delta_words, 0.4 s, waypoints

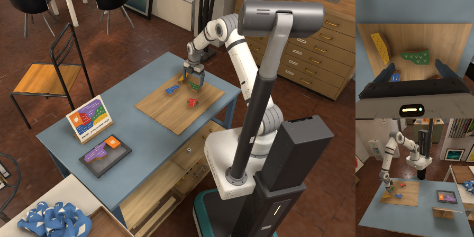R 91 1062 1275, 0 100 -2, 81 -1 -58, 110. Base. Camera 1138, 0 74 67, 100 0 0

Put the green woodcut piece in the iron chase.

R right 11 down 10 away 12 tipaway 0
